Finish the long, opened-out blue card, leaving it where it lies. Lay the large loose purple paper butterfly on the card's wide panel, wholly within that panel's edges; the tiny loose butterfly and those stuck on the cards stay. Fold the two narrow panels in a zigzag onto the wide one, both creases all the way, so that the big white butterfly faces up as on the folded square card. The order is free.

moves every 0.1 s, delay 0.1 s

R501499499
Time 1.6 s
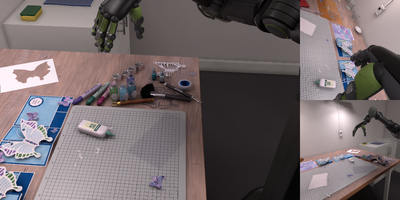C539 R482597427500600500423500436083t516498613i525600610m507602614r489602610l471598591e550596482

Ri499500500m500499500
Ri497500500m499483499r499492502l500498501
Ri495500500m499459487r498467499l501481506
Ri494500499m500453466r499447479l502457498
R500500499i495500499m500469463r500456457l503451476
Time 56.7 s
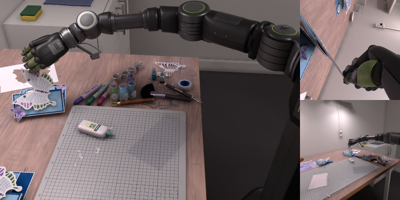C539 R411636458419555520467486407000t515546612i525554610m506555614r489551611l472553598e531604469

R501502503t502510497i499498499r500504500l500503501
Rt503511496i499497499m500496498
hold
Rt502508498i500499500m500497499
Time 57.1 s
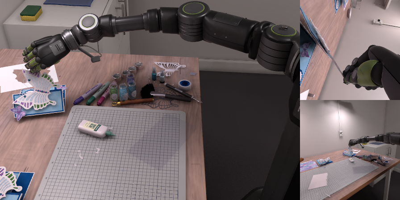C539 R411638460419555520465482408000t515546612i525554610m507555615r489554611l472556599e531605469

R501499499499500500500
R502502500497500500500
R503505501494499500500
R503506500493499500500t502509497i499497499
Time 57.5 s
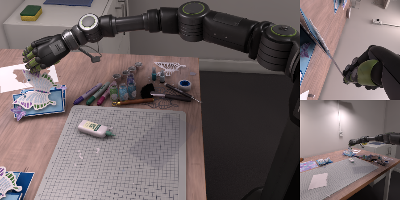C539 R411638460419556518465480408000t515546612i525554611m507555615r489555611l472556599e531605469

R504506497492499500500t502508497i499498499
R506507495492500501500
R507507494493500501500
R507507493493499501500
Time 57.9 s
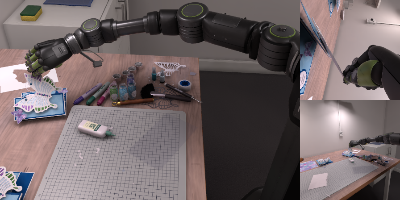C539 R413642459418557511466469411000t515546612i524554610m507555615r489555611l472556599e532606470

R507507493493499500500
R507507493493499500500
R506506495495499500500t502510497i500498499
R505505496496499500500t503512496i500497499m499496498
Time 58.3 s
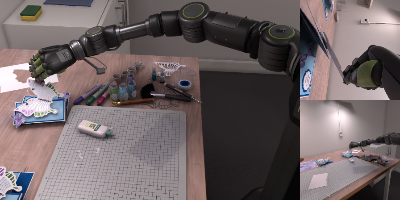C539 R415645456418557505467460414000t515546612i524554610m507555615r489555611l472556599e533606471

R503503497t503514495
R502501498499500500500t502509497i500499500m500497499
Rt502506498i500499500
Rt502507498
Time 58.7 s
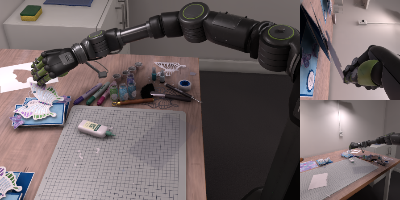C539 R416646455418557503468458415000t515547612i525554611m507555615r489555611l472556599e533606471

Rt502509497i499498499
Ri499497499
Rt502506498i499499499m499497498
Rt502508497i500498499
R500498499t503514495i499496499m499495498
Rt502508498i500498500m500497499
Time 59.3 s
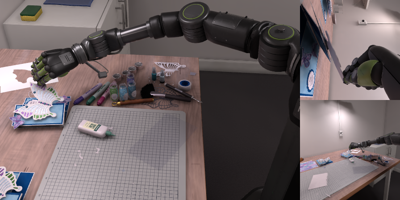C539 R416646455418558503468458415000t515546612i525554610m506555615r489555611l472556599e533607471

Rt502504499i500501500m500498499
R501499499t501501499i500501500m500499499
Rt500501499
Rt501504499i500501500
R501498499
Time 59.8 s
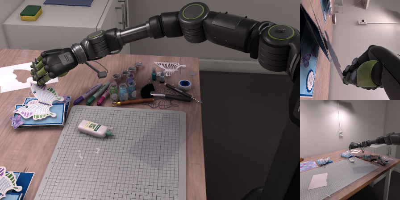C539 R416646455418557503468458415000t515545613i525554610m506555614r489555611l472556599e533607471

R501492499t501499500i501505501m500503500r500504501l500505501
R502486496500500499500t500489501i501513503m500511501r500512501l500509501
R503481489502500496500t500480501i502517503m500514500r500514501l500512501
R504480482504500494500t500484501i500516503m500511500r500510500l500513500
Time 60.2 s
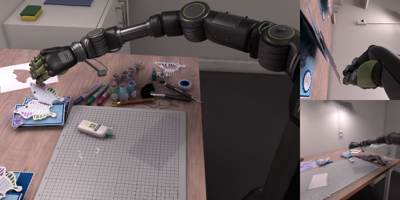C539 R416643454419559503467459415004t515540613i525559612m506561615r489562612l472562599e534605472

R505485475505501492500m500508500r500507499
R506493471506501490500t501497500r500505499
R506500469506501488500m500503500
R506506469506501487500t501500499
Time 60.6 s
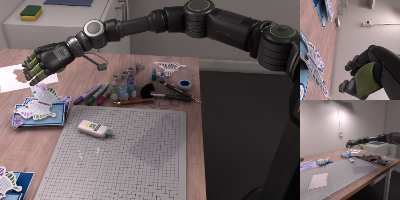C539 R418638444427568508462470413027t516528614i525571614m506572615r489571611l472573599e534604472

R507513474505502487500
R508519479505503488500
R507523486503502490500
R505524490502501493500
